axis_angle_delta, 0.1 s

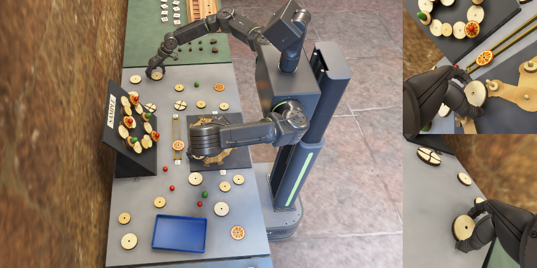R 559 -440 17, 0 0 -100, 94 34 -1, 63, tips 13 2 104, 20 77 105, 5 78 105, -8 34 56, -18 32 50. L 379 77 27, 0 0 -100, -98 -17 0, 57, tips 13 -1 104, 20 -71 105, 5 -71 105, -8 -35 47, -18 -35 43. Base. Camera 435 893 1259, -5 -60 -80, -100 8 1

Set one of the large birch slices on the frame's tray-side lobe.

right position: 0.0 -0.1 -0.4; rotation: -0.50 -0.82 -0.27 0.1; gripper: 5.3; thumb: 0.0 0.6 0.0; index: 0.0 -0.5 0.0; middle: 0.0 -0.5 0.0; ring: 0.0 0.0 0.1; little: 0.0 0.0 0.0
left position: 0.0 0.0 0.1; rotation: 0.45 -0.89 -0.05 0.1; gripper: 6.0; thumb: 0.0 0.2 0.0; index: 0.0 -0.2 0.0; middle: 0.0 -0.2 0.0; ring: 0.0 0.0 0.0; little: 0.0 0.0 0.0
base: 0.0 0.0 0.0
